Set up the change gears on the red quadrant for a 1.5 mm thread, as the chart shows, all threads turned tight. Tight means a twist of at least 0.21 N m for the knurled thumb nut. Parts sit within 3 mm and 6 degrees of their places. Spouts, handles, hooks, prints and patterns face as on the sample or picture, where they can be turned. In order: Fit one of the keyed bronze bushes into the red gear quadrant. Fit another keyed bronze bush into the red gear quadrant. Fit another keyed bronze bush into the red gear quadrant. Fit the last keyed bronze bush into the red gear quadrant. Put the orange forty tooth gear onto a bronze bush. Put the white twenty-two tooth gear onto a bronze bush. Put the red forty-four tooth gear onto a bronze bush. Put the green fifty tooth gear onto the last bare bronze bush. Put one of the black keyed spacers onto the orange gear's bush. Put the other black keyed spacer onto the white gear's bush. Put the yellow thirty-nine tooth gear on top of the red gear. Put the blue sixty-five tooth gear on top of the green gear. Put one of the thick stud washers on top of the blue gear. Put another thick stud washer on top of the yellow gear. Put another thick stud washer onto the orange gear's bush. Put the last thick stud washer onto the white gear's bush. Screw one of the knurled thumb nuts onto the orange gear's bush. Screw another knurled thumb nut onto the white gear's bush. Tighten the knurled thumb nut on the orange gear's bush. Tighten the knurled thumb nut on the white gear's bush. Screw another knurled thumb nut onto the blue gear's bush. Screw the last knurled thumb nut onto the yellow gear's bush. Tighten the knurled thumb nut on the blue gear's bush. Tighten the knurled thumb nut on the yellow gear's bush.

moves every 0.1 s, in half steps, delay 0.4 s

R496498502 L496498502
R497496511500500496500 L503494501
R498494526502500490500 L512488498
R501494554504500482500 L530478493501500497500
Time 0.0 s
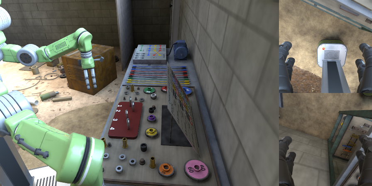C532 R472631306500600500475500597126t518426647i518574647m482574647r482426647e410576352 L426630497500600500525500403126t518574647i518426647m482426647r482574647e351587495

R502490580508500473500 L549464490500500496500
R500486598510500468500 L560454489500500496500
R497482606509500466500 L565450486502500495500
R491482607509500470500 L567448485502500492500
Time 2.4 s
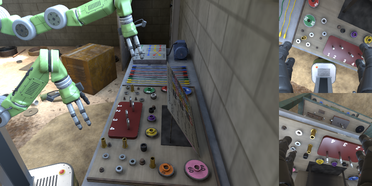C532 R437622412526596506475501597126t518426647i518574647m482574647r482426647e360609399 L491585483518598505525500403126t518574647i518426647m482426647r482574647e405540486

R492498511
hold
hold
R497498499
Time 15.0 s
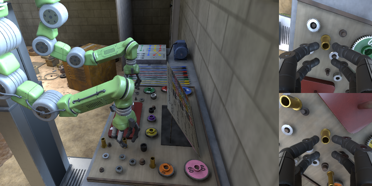C532 R482649395500600500573500568021t518482647i518519646m482519646r482481647e408607404 L485650511500600500599500514021t518518647i518481647m482481647r482519647e409598506

Ri500500499m500495500r500505500 Lm500505500r500495500
Rm500495500r500505500 Lm500505500r500495500
Rm500495500r500505500 Lm500506500r500494500
Rt500499500m500495500r500505500 Lt500499500i500502500m500503500r500497500
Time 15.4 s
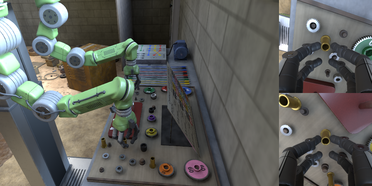C532 R482649395500600500573500568014t518485647i518516647m482514647r482486647e408608404 L485650511500600500599500515018t518518647i518484647m482486647r482514647e409598506

Rt500503499i500495498m500496498r500504498 Lt500493497i500511496m500508496r500492496
Rt500508498i500488496m500490495r500510495 Lt500487495i500519492m500516491r500484491
Lt500483492i500524488m500521487r500479487
Ri500490497 Lt500484494i500522490
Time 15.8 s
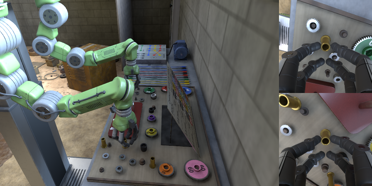C532 R482649395500600500573500568016t518485646i518517647m482508647r482492647e408608404 L485650511500600500599500515018t518518647i518483647m482492647r482508647e409598506

R498496501t500507497i500490497m500491496r500510496 L498496501m500520489r500480489
R498486501t500508497m500490495 L498484501t500485494
R498476501i500488496m500489495r500511495 L497472499i500522490
R497470499t500508497 L497464499
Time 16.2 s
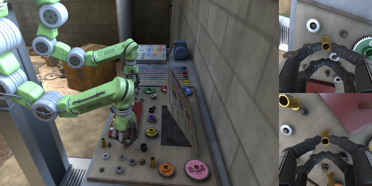C532 R482649395500600500573500568012t518486646i518514646m482506646r482494646e408608404 L485650511500600500599500515013t518515646i518487646m482495646r482505645e409598506

R497470499t500509496i500486494m500487494r500513494e504476498 L498464501e504492500
R497480499t500511496i500484494m500485493r500515493 L498478501
Rt500513494i500482492m500483491r500517491
Rt500514494i500480491m500481490r500519490
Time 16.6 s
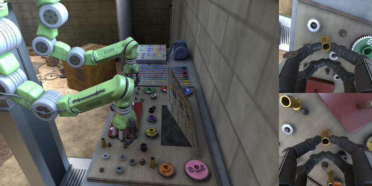C532 R482647396500600500573500568012t518486646i518515646m482506646r482494646e409607404 L485648511500600500599500515012t518515646i518487646m482495645r482505645e409597506

Rt500515493i500478489m500479488r500521488
R499498503
R506492515500502500500t500515493e503502501 Le500492500
R514484531500506500500i500478490
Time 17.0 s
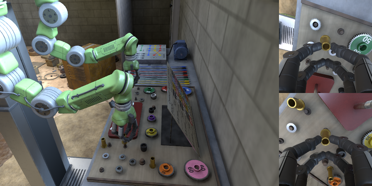C532 R482643395500600500573500568011t518487646i518514646m482505646r482495646e409603404 L485643511500600500599500515012t518515646i518487646m482495645r482505645e409596506

R527474556500516500500
R533470580500524500500i500488494m500478488r500522488
R534466590500528500500t500495503i500506504m500500501r500500501
R520476559502518499500t500498503i500503504m500499501r500501501
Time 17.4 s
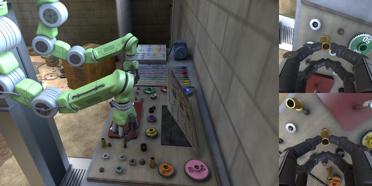C532 R483643397500600500574500568009t518487646i518513645m482505646r482495646e409603404 L485643511500600500599500514012t518515646i518487646m482495645r482505645e409595506

R504490520502506499500t500499503
Rt500502501i500499502
Rt500504500i500496500
Rt500504499i500495498m500492497r500508497
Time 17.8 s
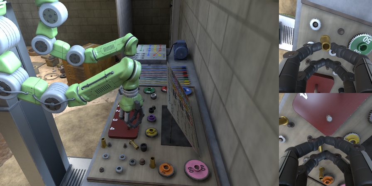C532 R489637412499600500583501555000t518493644i518505643m482505646r482494646e417600409 L485643511500600500599500515012t518515646i518487646m482495645r482505645e409595506

Rt500509495i500487493m500483492r500517492
Rt500507497i500490495m500486494r500514494
Rt500503499i500496499m500493497r500507497
Rt500502499i500497499m500494497r500506497
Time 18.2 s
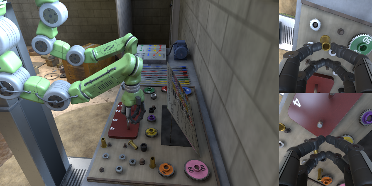C532 R490635414500600500585500553000t518493647i518507647m482507647r482493647e418600409 L485643511500600500599500515012t518515646i518487646m482495645r482505645e409595506

hold
Rm500494497
Rt500502499i500497498r500506497
R499504489496498497500t500499499i500500499m500498498r500502498 L497494490500488500500
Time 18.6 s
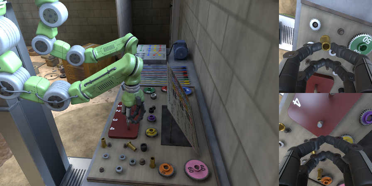C532 R490636414500600500585500553000t518494646i518506646m482506647r482494647e418600409 L485643511500600500599500515012t518515646i518487646m482495645r482505645e409595506

R499512478489494492500t500492500i500508500m500508499r500492499e487510500 L498488479500472500500
R500524457472486481500t500486501i500514501m500516500r500485500 L499480464500448500500
R501534438455478467500t500487501i500514501m500516500r500484500 L499474455500426500500
R501540429449474459500r500489500 L498474454500412500500
R502540427449474455500m500504500 L497476456500408500500
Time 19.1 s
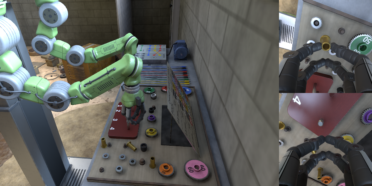C532 R490636413501600498584500554000t518492646i518507646m482506647r482493647e418600409 L485642510500600500598500521012t518515646i518487646m482495645r482505645e409595506

R503530442461480464500r500499500 L499478460500406500500e509494491
R502520461476488476500 L497480461500406500500e505482493
R500510479489494488500 L499480464500408500500e507484492
R498504492t500501500m500499500r500501500 L499482464498408501500e510490493
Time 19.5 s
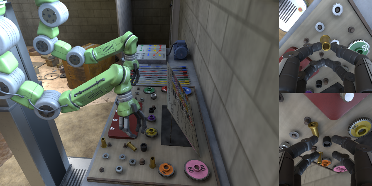C532 R492644399527592470574500567026t518478647i518520647m482522646r482478646e405610410 L485638501500600500572500569012t518515646i518487646m482495645r482505645e410596505

L499480464498406501500e511492492
L499480464500406500500e512494489
L498480462500406500500e512494489
L496478459498406501500e512490489
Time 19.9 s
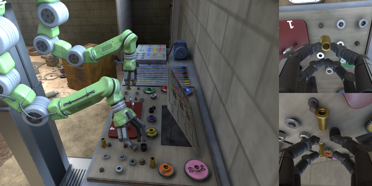C532 R493647391543581460569500573027t518478647i518521647m482522646r482478646e393617408 L485633493500600500511500599012t518515646i518487646m482495645r482505645e412594503

L497478456498408501500e513490486
L498480454500410500500e515490485
Re500500500 L499488455500424500500e510490485
L499496464500444500500e510496488
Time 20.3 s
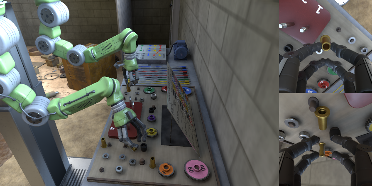C532 R493647391543581460569500573026t518479647i518521647m482521646r482478646e392617408 L485630485500600500445500583012t518515646i518487646m482495645r482505645e414593501

L498506479500468500500e503502494
L498510492e499506498
L497512499497498499500e498506501
L496514502e495506503
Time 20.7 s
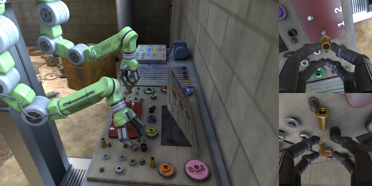C532 R493647391543581460569500573026t518479647i518521647m482521646r482478646e392616408 L485626475500600500407500538012t518515646i518487646m482495645r482505645e416590498

L496518502e496506502
L498520501e496506502
L498514501
hold
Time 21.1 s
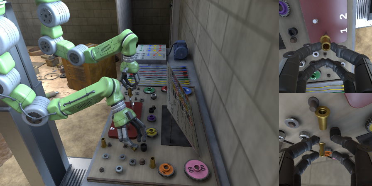C532 R493647391543581460569500573026t518479647i518521647m482521646r482478646e392617408 L485629473500600500404500528012t518515646i518487646m482495645r482505645e416591497

hold
hold
hold
hold
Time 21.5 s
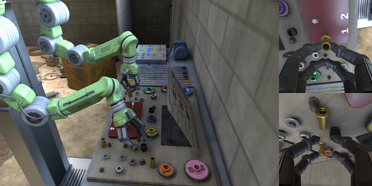C532 R493647391543581460569500573026t518479647i518521647m482521646r482478646e392617408 L485631473500600499404500529012t518514646i518486646m482495645r482505645e416591497

hold
hold
R494508501491502491500e482518500 L496500500
R488516504482502483500 L496492500
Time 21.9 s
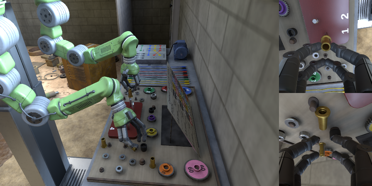C532 R493647391543581460569500573026t518479647i518521647m482521646r482478646e392617408 L486631473500600499404500529012t518514646i518486646m482495645r482505645e416592497

R487522505476504476500 L496486500
R490524503478504475500 L497480499t500487494i500518492m500517491r500483491
R492528502485502485500 Lt500492496i500511496m500510495r500490495
R496526502494500494500 L498494501t500493497i500509497m500508496r500492496
R498516501
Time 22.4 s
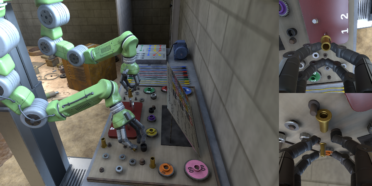C532 R492649391547576454569500572026t518479647i518521647m482521646r482478646e389620408 L485631473500600499404500529012t518515646i518487646m482495645r482505645e416592497

hold
hold
Rt500503500i500497500m500498500r500502500
Rt500505500i500495500m500496500r500504500
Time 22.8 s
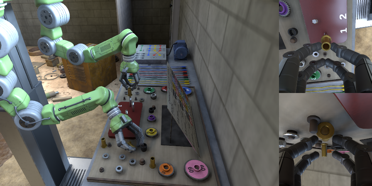C532 R491654392554564446571500571026t518479647i518521647m482521646r482478646e383621407 L485628473500600499404500529013t518515646i518486646m482494645r482506645e416590497

Rt500505500m500496500
Rt500505500i500494500m500496500r500504500
Rt500505500i500494500m500496500r500504500
Rt500505500i500494500m500496501r500504501
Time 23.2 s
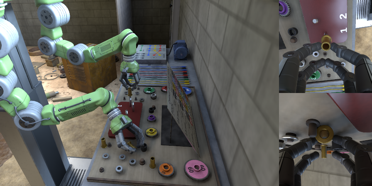C532 R491655392554564446571500571026t518479647i518521647m482521646r482479646e383621407 L485628473500600499404500529013t518515646i518486646m482494645r482506645e416590497

Rt500500499i500499499m500496500r500504500
Rt500500499m500495500r500505500
Rm500494500r500505500
Rm500495500r500505500
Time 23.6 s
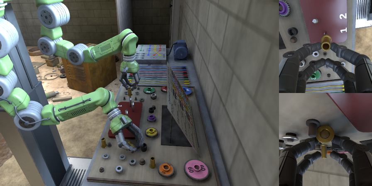C532 R491655392554564446571500571016t518485647i518518647m482517646r482483646e383621407 L485628473500600499404500529013t518515646i518486646m482494645r482506645e416590497

Ri500499500m500495500r500505500
Rm500495500r500505500
Ri500498499m500498499r500501499
Rt500504499i500494498m500495498r500504498
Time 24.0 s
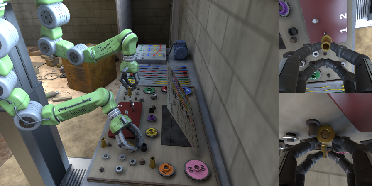C532 R491655392554564446571500571016t518485647i518518647m482511647r482488647e383621407 L485628473500600499404500529013t518515646i518486646m482494645r482506645e416590497

hold
Ri500494498m500496498
Rr500504498
Rm500496498
hold
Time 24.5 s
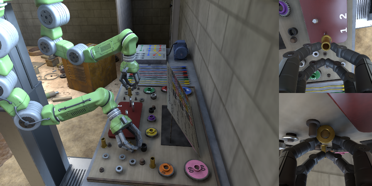C532 R491655392554564446571500571016t518486647i518518647m482506647r482492646e383621407 L485628473500600499404500529013t518515646i518486646m482494645r482506645e416590497

hold
hold
hold
hold
hold
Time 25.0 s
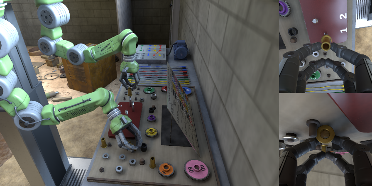C532 R491655392554564446571500571014t518486647i518517646m482506646r482493646e383621407 L485628473500600499404500529013t518515646i518486646m482494645r482506645e416590497

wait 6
R500498500501500502500
R504492503511500512500
R507486505523500522500
R509482509527500526500
R507482510527500526500
R504482507527500526500
R498486505528500528500
R496488505528500528500
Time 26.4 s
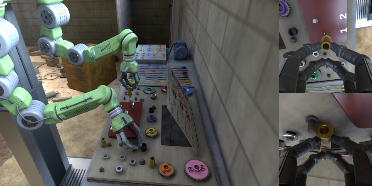C532 R492654392548573451571500571014t518486647i518517646m482506646r482493646e387621408 L485628473500600499404500529013t518515646i518486646m482494645r482506645e416590497

R495488503528500528500
R493492504528500528500
R492494506527500529500
R490496507527500529500
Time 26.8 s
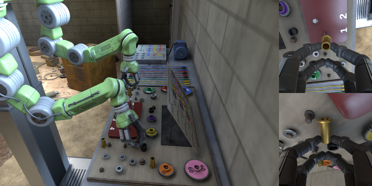C532 R493652394532589468571500571014t518486647i518517646m482506646r482493646e398617408 L485628473500600499404500529013t518515646i518486646m482494645r482506645e416590497

R491498509524500524500
R490496510505500504500
R487494509485500485500
R484494513476500476500
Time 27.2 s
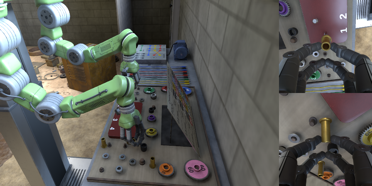C532 R491651396512598488570500571014t518486647i518517646m482506646r482493646e409611406 L485628473500600499404500529013t518515646i518486646m482494645r482506645e416590497

R483494516473500474500
R483496516473502474500t500504498i500495499
R484498513474502473500
R485500515474500473500
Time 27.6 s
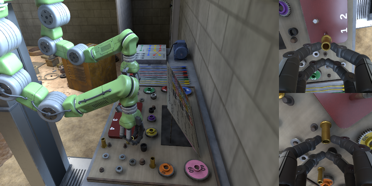C532 R489650398508599492570500571014t518486647i518517646m482506646r482493646e410610406 L485628473500600499404500529013t518515646i518486646m482494645r482506645e416590497

R484502513475500475500
R489502508484500483500 Lt500494498i499510496
Rt500503499i500496499m500497499r500503499
Rt500501500i500499500m500499500r500501500
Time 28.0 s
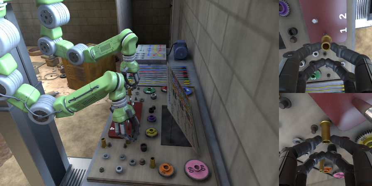C532 R486649400527593473571500570014t518487646i518517646m482506646r482493646e397616409 L485628473500600499404500529013t518515646i518486646m482494645r482506645e416590497

Rt500499500i500501500m500501500r500499500
Rt500498500i500501500m500501500r500499500
Rt500498500i500502500m500502500r500498500
Rt500497500i500502500m500503500r500497500
